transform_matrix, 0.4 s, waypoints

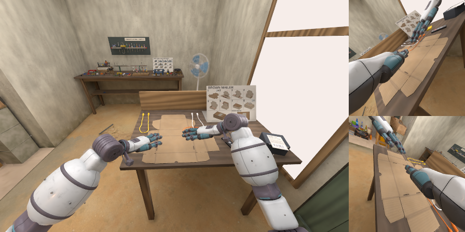R 761 -156 879, 4 9 -100, 58 81 10, 33, tips 73 128 92, 37 174 124, 6 189 125. L 700 149 872, 19 -13 -97, -84 49 -23, 35, tips 72 -128 92, 38 -177 119, 6 -189 126. Base. Head 0 31. Camera 226 0 1414, 85 0 -52, 0 -100 0
right matrix: -0.814 0.580 0.039 0.761 0.581 0.809 0.091 -0.156 0.021 0.097 -0.995 0.879; gripper: 0.033; thumb: 0.073 0.128 0.092; index: 0.037 0.174 0.124; middle: 0.006 0.189 0.125
left matrix: -0.510 -0.839 0.189 0.700 -0.860 0.493 -0.131 0.149 0.016 -0.230 -0.973 0.872; gripper: 0.035; thumb: 0.072 -0.128 0.092; index: 0.038 -0.177 0.119; middle: 0.006 -0.189 0.126
base: 0.000 0.000 0.000
head: 0.000 0.550

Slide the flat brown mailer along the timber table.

right matrix: -0.942 0.334 0.034 0.837 0.336 0.934 0.124 -0.211 0.010 0.128 -0.992 0.847; thumb: 0.072 0.129 0.091; index: 0.037 0.177 0.119; middle: 0.006 0.189 0.126
left matrix: -0.635 -0.737 0.230 0.771 -0.773 0.606 -0.190 0.044 0.001 -0.299 -0.954 0.823; index: 0.037 -0.177 0.119
